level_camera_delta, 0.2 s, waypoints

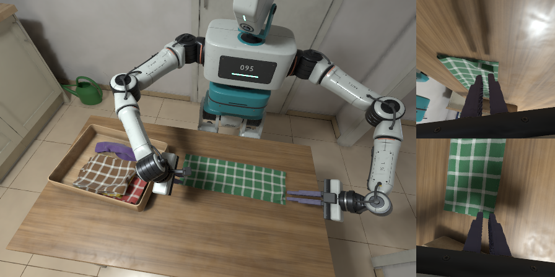R -66 749 357, 23 92 32, -15 36 -92, 12. L 358 750 297, -69 65 33, -17 30 -94, 12. Base. Camera 800, 5 80 59, 100 -6 0

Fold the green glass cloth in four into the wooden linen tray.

R520470500495519511518 L508488498499500500502 B500500500
